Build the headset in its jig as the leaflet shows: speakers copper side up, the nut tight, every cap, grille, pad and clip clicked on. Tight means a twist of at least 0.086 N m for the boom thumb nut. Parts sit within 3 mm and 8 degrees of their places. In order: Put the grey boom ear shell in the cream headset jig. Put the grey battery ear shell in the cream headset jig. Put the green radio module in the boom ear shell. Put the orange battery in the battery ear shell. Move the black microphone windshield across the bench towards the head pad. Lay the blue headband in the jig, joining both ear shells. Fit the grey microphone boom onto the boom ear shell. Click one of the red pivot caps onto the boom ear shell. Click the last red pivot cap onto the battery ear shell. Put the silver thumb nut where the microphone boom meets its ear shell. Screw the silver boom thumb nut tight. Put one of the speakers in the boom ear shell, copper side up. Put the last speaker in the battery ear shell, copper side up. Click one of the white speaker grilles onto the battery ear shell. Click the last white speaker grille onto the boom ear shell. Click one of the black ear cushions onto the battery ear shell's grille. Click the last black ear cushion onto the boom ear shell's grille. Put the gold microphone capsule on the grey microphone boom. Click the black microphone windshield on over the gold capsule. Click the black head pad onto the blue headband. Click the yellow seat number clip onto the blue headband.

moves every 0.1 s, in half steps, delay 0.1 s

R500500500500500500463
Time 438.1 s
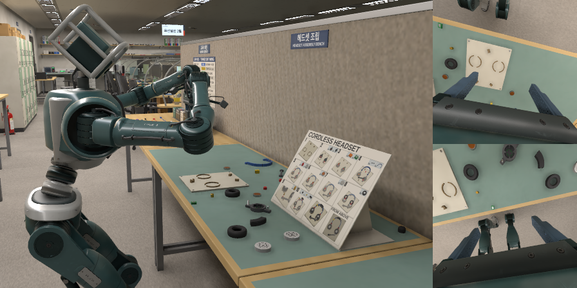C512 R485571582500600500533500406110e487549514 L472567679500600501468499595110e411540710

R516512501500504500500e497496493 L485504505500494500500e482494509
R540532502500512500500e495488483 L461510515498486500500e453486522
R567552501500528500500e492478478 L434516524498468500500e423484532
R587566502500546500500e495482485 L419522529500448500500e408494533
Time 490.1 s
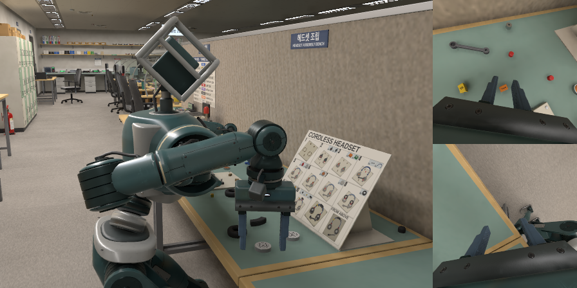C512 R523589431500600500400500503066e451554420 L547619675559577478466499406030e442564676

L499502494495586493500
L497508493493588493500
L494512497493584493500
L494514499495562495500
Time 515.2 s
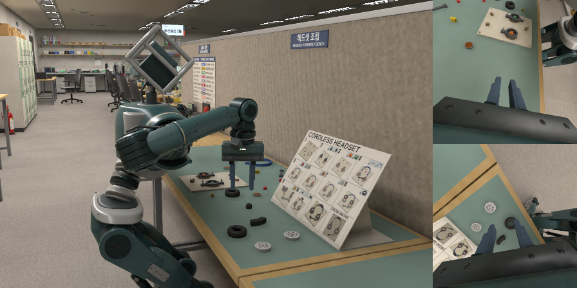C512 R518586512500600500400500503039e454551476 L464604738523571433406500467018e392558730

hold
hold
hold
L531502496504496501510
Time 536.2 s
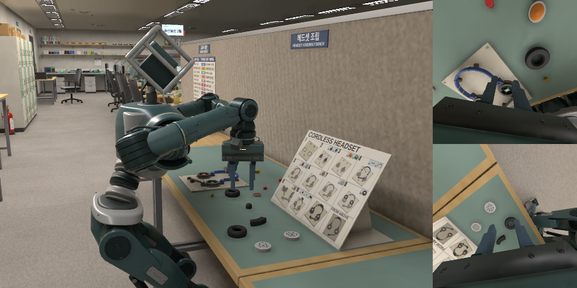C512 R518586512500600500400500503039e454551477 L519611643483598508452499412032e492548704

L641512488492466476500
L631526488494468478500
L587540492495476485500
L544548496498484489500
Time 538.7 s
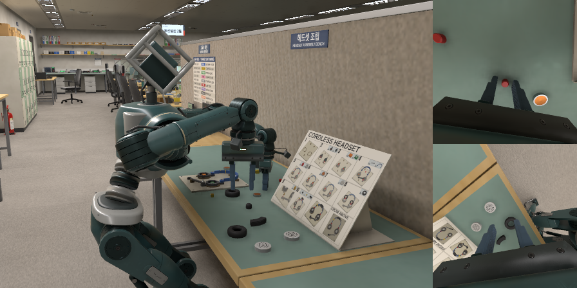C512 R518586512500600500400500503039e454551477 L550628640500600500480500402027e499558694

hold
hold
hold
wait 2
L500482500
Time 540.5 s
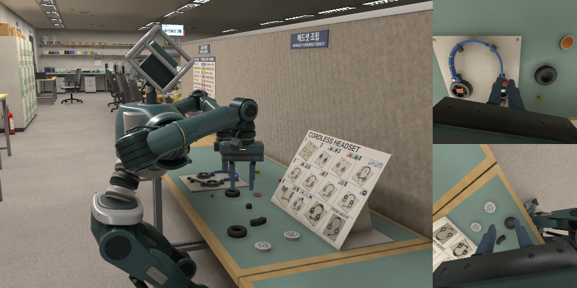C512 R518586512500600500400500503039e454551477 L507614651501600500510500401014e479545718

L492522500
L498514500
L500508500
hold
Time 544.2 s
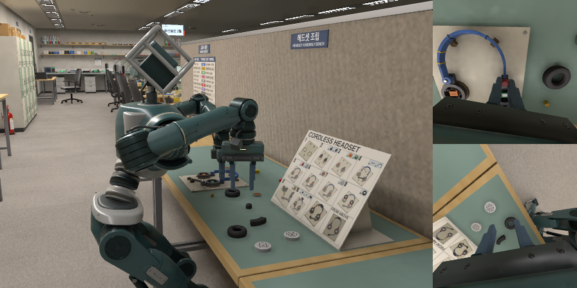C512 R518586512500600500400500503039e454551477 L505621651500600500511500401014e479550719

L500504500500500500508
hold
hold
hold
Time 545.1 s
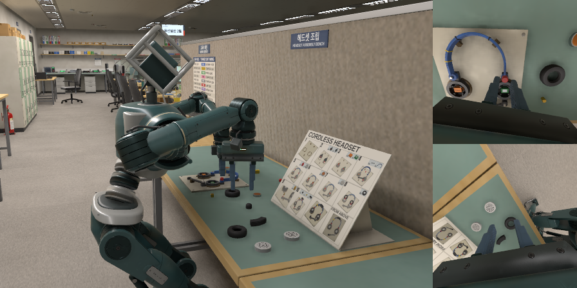C512 R518586512500600500400500503039e454551477 L506615651501600500512500401028e478548720

L590478521500474502500e513488486
L619490529500464500500e527500475
L632500533500458500500e537508466
L632502533500458500500
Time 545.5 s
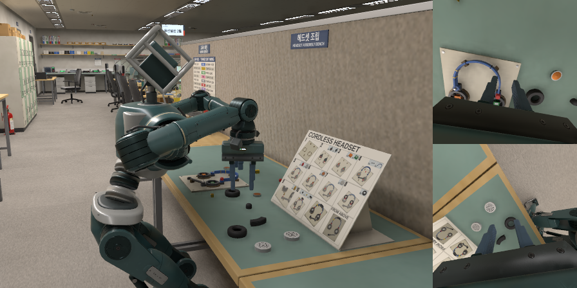C512 R518586512500600500400500503039e454551477 L527611656500600500533500406032e481546716

L634502534500458498500
L631502531500458498500
L619510529500462498500
L609518527500464498500
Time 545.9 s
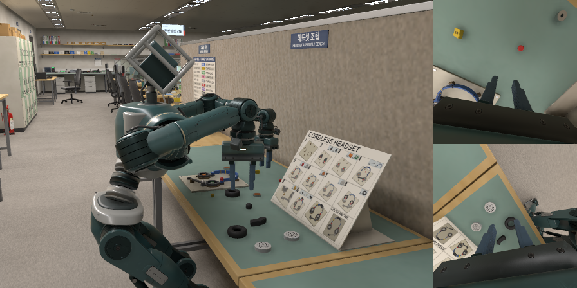C512 R518586512500600500400500503039e454551477 L555611664499600499560500420032e491549706

L585530522500470498500
L549544511502480498500
L519546506502490498500
L508536501
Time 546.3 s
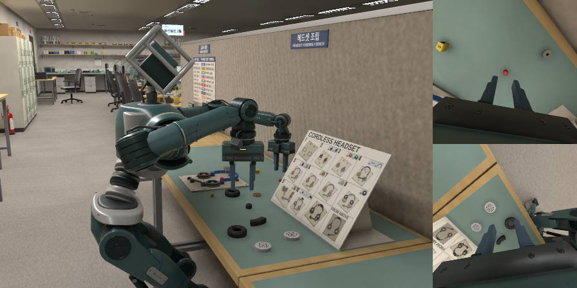C512 R518586512500600500400500503039e454551477 L569618667499600500574500433032e499555693

L502522500500498498500
L500512500
L500506500
hold
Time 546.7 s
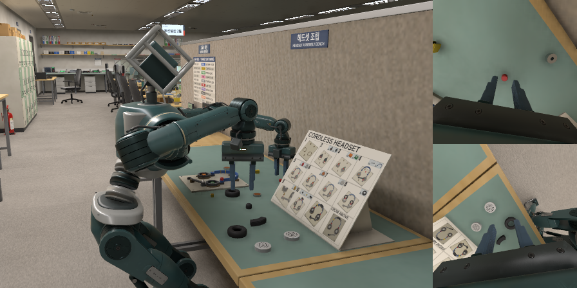C512 R518586512500600500400500503039e454551477 L570622668500600500575500434032e500558693

hold
hold
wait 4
L500514502
L500526502
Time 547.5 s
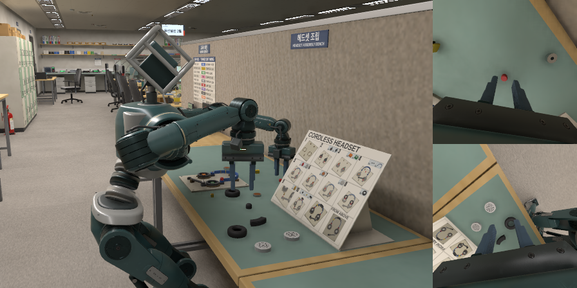C512 R518586512500600500400500503039e454551477 L570623667500600500575500434032e500558693

L500528502
L500520502
hold
hold
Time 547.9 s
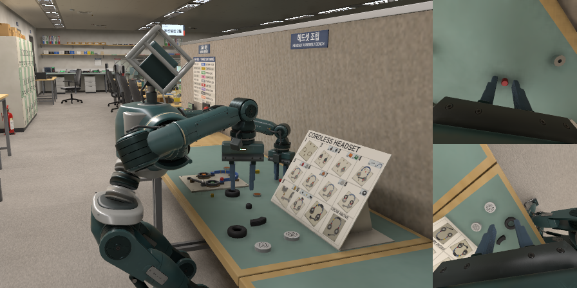C512 R518586512500600500400500503039e454551477 L570628668500600500575500434032e500561693

L500500500
L500500500500500500475
hold
hold
hold
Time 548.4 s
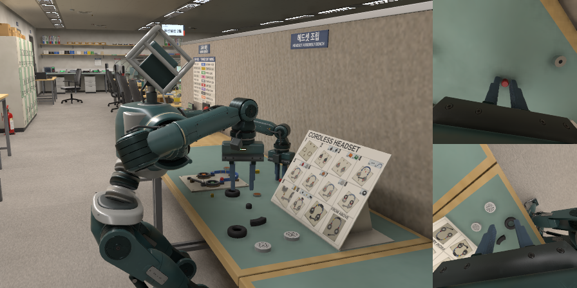C512 R518586512500600500400500503039e454551477 L570628668500600500575500434017e500561693

hold
hold
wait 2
L500480500
L498460500
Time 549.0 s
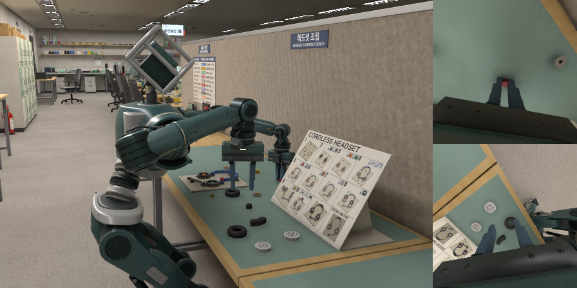C512 R518586512500600500400500503039e454551477 L570628668500600500575500434014e500561693

L494442501500506500500
L481434503500512500500
L447442510500518500500
L411460516500526500500
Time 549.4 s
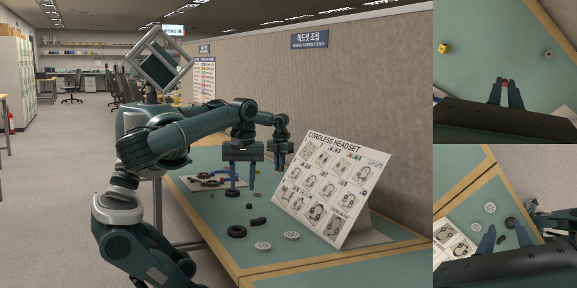C512 R518586512500600500400500503039e454551477 L567615668501600500571500429014e498555695

L388478521500532502500e432468591
L378490522500534502500
L372498522500534502500
L370502522500534502500
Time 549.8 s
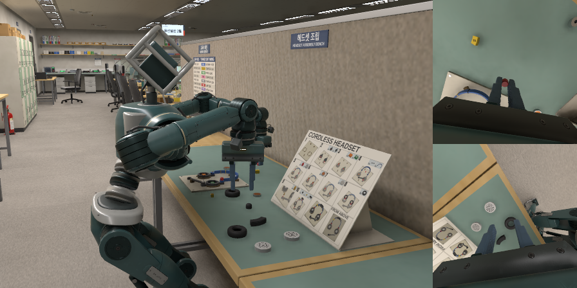C512 R518586512500600500400500503039e454551477 L543611672501600500553500415014e484548714

L369502524500534502500
L372502522500536502500
L370502522500536502500
L369506524502534502500e400508544
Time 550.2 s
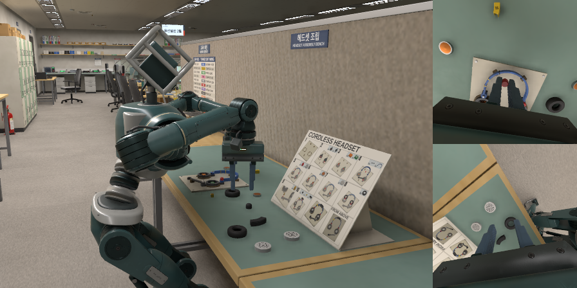C512 R518586512500600500400500503039e454551477 L515611677501600500529499404014e465548729

L399514519502526502500e419510531
L433524512500518502500e446514518
L466528506499510504500
L487524502
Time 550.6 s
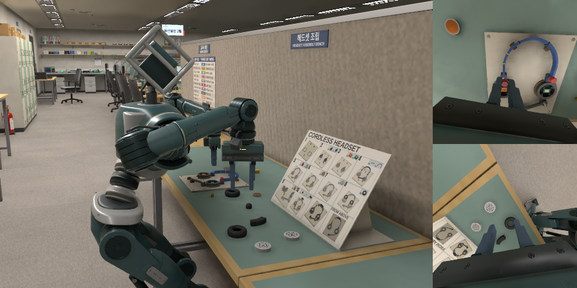C512 R518586512500600500400500503039e454551477 L496615680501600500512500401014e447551736

L498518500
L500510500
hold
L500502500
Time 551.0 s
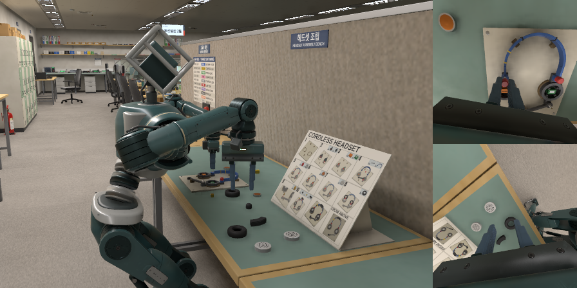C512 R518586512500600500400500503039e454551477 L495618680500600500512500401014e447552736

hold
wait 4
L500506500
L500510498
L500512498
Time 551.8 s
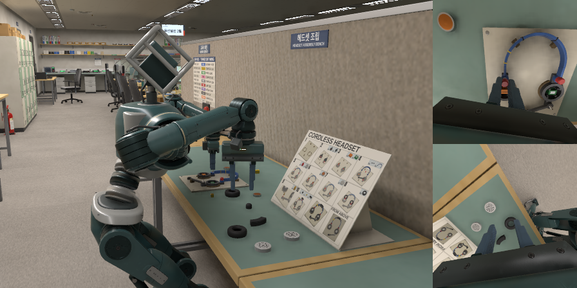C512 R518586512500600500400500503039e454551477 L495619680500600500512500401014e447553736

L500510500
L500508502
L500508502
L500510500
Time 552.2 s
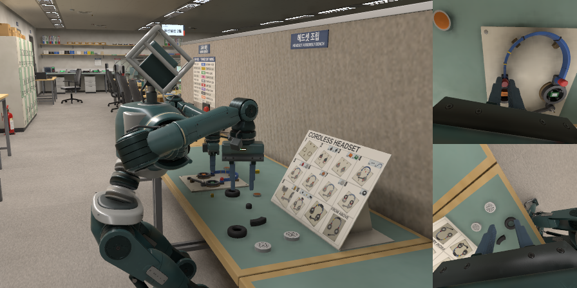C512 R518586512500600500400500503039e454551477 L495621680500600500512500401014e447553736

L500510500
hold
hold
L500510500
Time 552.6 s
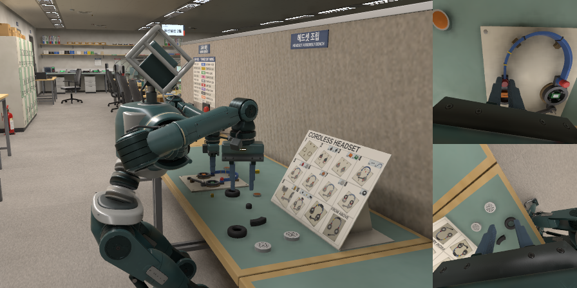C512 R518586512500600500400500503039e454551477 L495622680500600500512500401014e448554736

L500514500
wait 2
L500510500
L500504500
L500498500
L500494500
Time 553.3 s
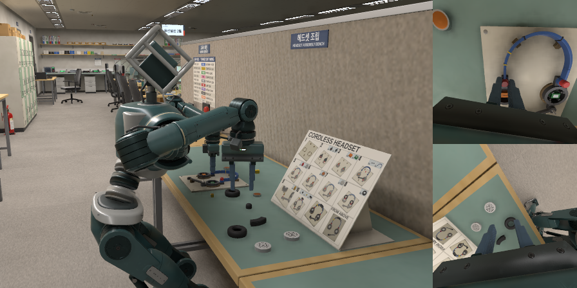C512 R518586512500600500400500503039e454551477 L495622680500600500512500401014e448554736

L500492500
L500496500
hold
hold
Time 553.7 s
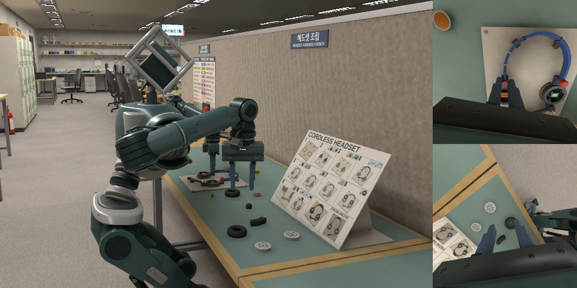C512 R518586512500600500400500503039e454551477 L495621680500600500512500401014e447554736

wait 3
L500504500
L500506500500500500510
L500504500500500500508
hold
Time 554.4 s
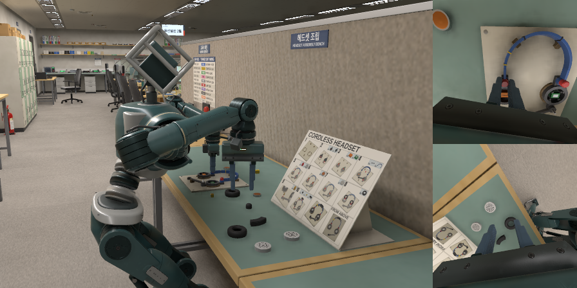C512 R518586512500600500400500503039e454551477 L495621680499600500512500401014e448554736

hold
hold
hold
hold
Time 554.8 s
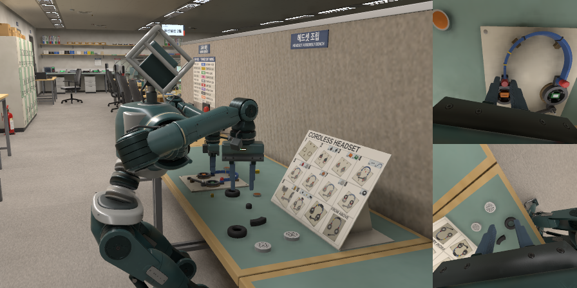C512 R518586512500600500400500503039e454551477 L495621680500600500512500401022e448554736

hold
L500476500
L504454499500500498514
L525452495501498496500
L553464490501498494500
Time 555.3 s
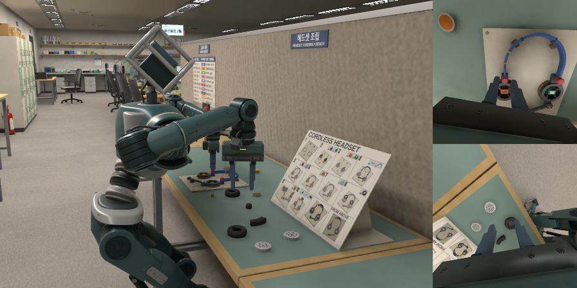C512 R518586512500600500400500503039e454551477 L496617680500600500512500401028e447552736

L591480483500496488500e561480477
L623490477502492480500e580482466
L633496474504492476500e585490459
L635498473504492476500e584494453
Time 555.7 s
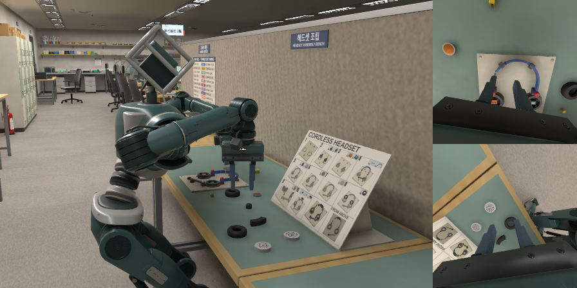C512 R518586512500600500400500503039e454551477 L514611677509600501515500401036e459548732

L635498473503492476500e579496450
L635500473503492476500
L637500473504492476500
L637500475504490476500
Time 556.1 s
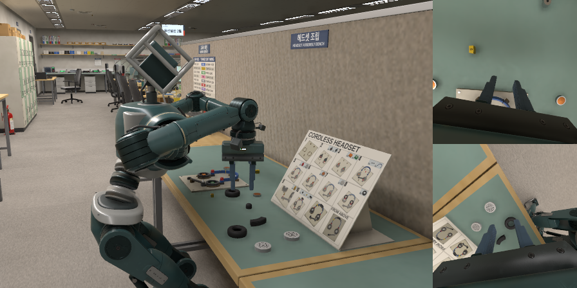C512 R518586512500600500400500503039e454551477 L543611671525597505521500402036e477548721

L637498475504490476500
L635500477507492475500
L634512479507492475500
L627524486506492477500
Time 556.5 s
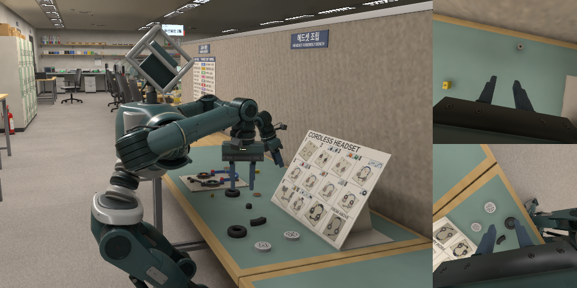C512 R518586512500600500400500503039e454551477 L572610666539591511527500404036e492551706

L594536496505494483500
L558540505504498489500
L531536508
L517526507
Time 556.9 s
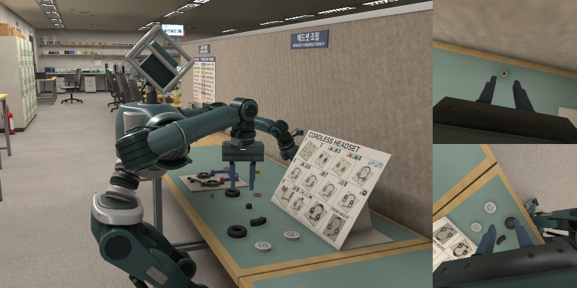C512 R518586512500600500400500503039e454551477 L592617665549586516531500405036e500558692

L507516503
L504510501
hold
hold
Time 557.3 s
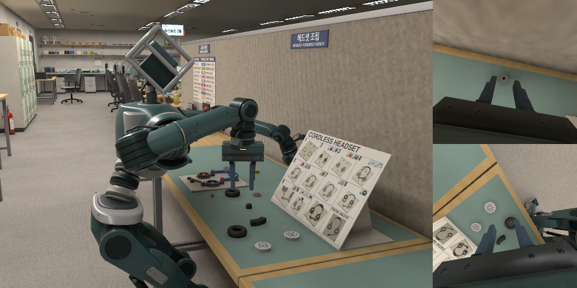C512 R518586512500600500400500503039e454551477 L594621666550585516531500405036e501561690

hold
hold
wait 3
L505508505500516500500
L510516510500530498500
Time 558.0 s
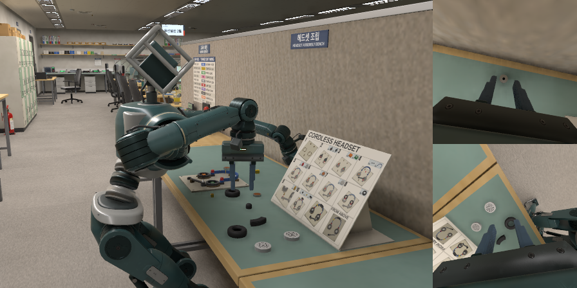C512 R518586512500600500400500503039e454551477 L595621666550585516530500405036e501561690

L513520509500524500500
L512520502
L510516500
L508512501500500500473
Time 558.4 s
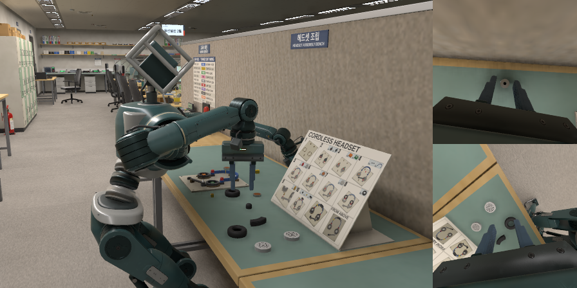C512 R518586512500600500400500503039e454551477 L597625667552585509516500401036e501564691

L504506501
hold
L500500500
hold
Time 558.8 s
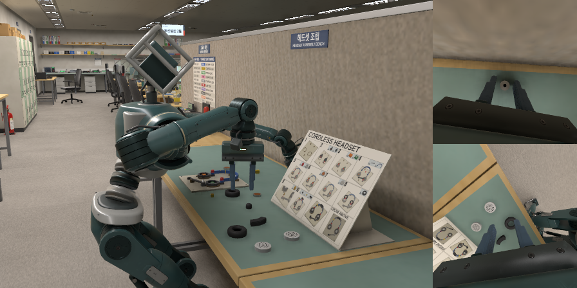C512 R518586512500600500400500503039e454551477 L598626667552585509516500401036e501565690

hold
hold
hold
hold
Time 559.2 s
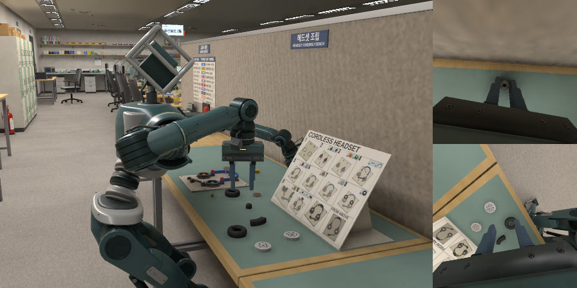C512 R518586512500600500400500503039e454551477 L598626667552585509516500401019e501565690

hold
L488480498
L474460495e488464530
L464446495500496500500e485456534
L454444493500488500500e481450533
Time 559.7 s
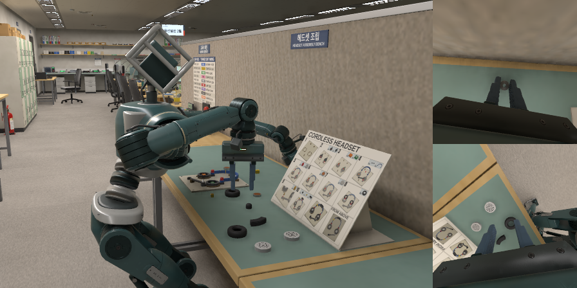C512 R518586512500600500400500503039e454551477 L594621667552585509517500401019e500562693

L430450483500476500500
L403454473500468502500
L386472466500464502500
L383486463500462502500
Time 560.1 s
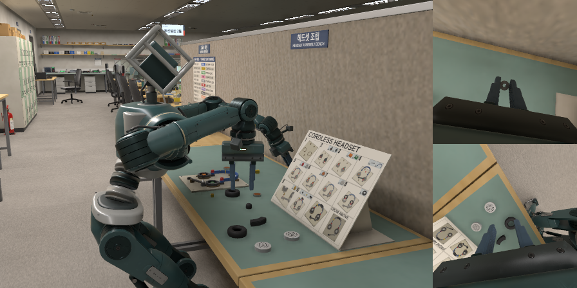C512 R518586512500600500400500503039e454551477 L578610662550584518535500406019e495551700

L381496461500462502500
L381498461500462502500
L381498461500462502500e506478481
L378498458500460502500
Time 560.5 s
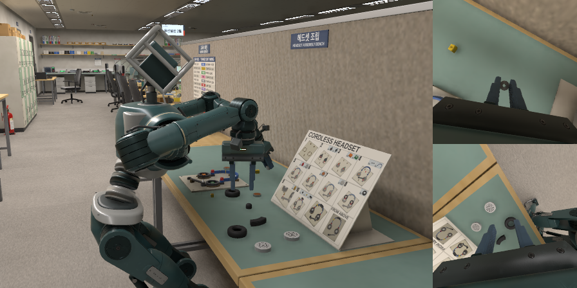C512 R518586512500600500400500503039e454551477 L552609654544585531559499419019e493546701

L380496459502460502500
L378498458502460502500
L378498458500462502500e516474446
L380498459500464502500e512452435
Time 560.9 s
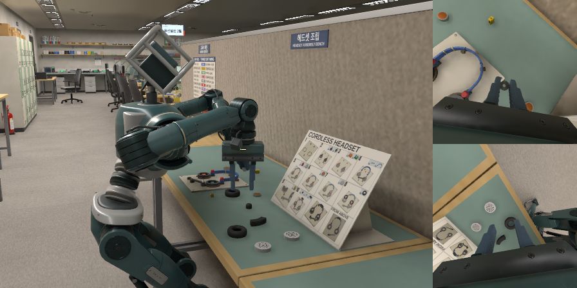C512 R518586512500600500400500503039e454551477 L527608645533585542579499439019e496543695

L404498468502472502500e507452440
L435498477501484504500e504472458
L466500487499492504500
hold
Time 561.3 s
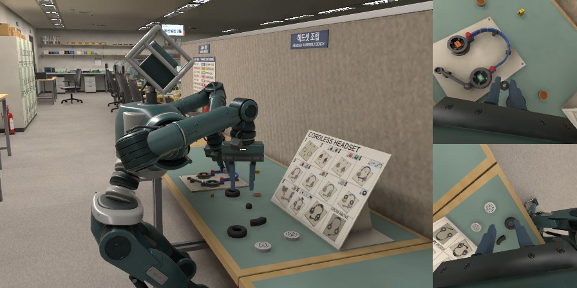C512 R518586512500600500400500503039e454551477 L509607639525585547588500453019e498534683

hold
hold
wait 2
R500490500e500490500 L500490500e500488500
R500472500e500472500 L500474500e500472500
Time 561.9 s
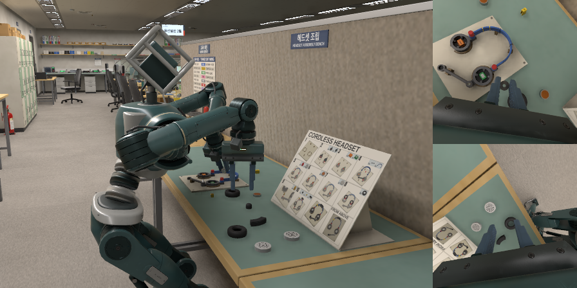C512 R518586512500600500400500503039e454551477 L508607639524585547589500454019e498534683

R500458500e500460500 L500458500e500458500
R500452500e502456500 L500452500e498454502
R500452500e502460500 L500452500e498456502
R500460500e502462500 L500458500e500460500
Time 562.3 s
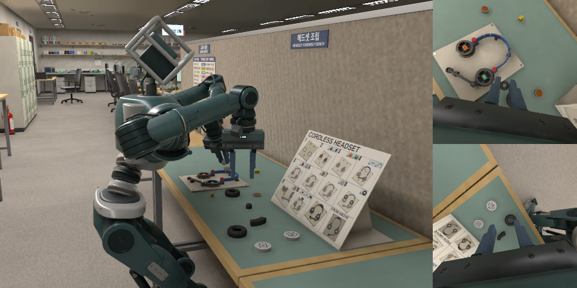C512 R518577512500600500400500503039e454544477 L508598639524585547589500454019e498526683

R500472500e496462499 L500472500e502466498
hold
hold
hold
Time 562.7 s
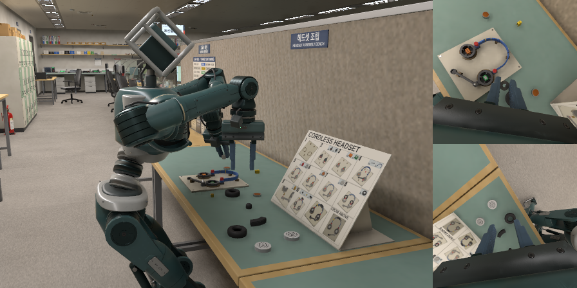C512 R518572512500600500400500503039e454537477 L508593639524585547589500454019e498520682

hold
hold
B498501500
B490507500
B479516500
